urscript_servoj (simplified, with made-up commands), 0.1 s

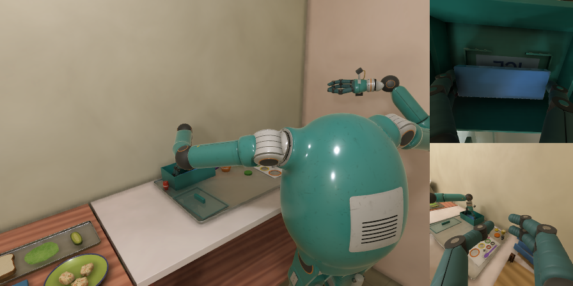R joints 21 66 32 129 109 -55 70, 389 -237 428, 60 80 -9, 79 -57 22, 24, tips 0 -21 145, 12 20 147, -12 20 147. L joints 54 64 -35 70 -108 92 -55, 521 459 40, 3 1 -100, 39 -92 1, 126, tips 0 83 141, 12 -80 143, -12 -80 143. Torso joints 484. Base. Camera -787 591 689, 92 -20 -35, -23 -97 -6
right: servoj([0.3624, 1.1520, 0.5612, 2.2495, 1.9095, -0.9601, 1.2283])
right: rq_move(206)
right: set_thumb([0.000, -0.021, 0.145])
right: set_index([0.012, 0.020, 0.147])
right: set_middle([-0.012, 0.020, 0.147])
left: servoj([0.9373, 1.1128, -0.6097, 1.2304, -1.8787, 1.6135, -0.9666])
left: rq_move(0)
left: set_thumb([0.000, 0.083, 0.141])
left: set_index([0.012, -0.080, 0.143])
left: set_middle([-0.012, -0.080, 0.143])
set_torso([0.484])
set_base([0.000, 0.000, 0.0000])

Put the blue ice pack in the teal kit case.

right: servoj([0.3611, 1.1508, 0.5606, 2.2492, 1.9093, -0.9603, 1.2275])
right: rq_move(205)
right: set_thumb([0.000, -0.021, 0.146])
left: servoj([0.9390, 1.1151, -0.6089, 1.2330, -1.8766, 1.6171, -0.9657])
left: set_thumb([0.000, 0.064, 0.148])
left: set_index([0.012, -0.067, 0.148])
left: set_middle([-0.012, -0.067, 0.149])
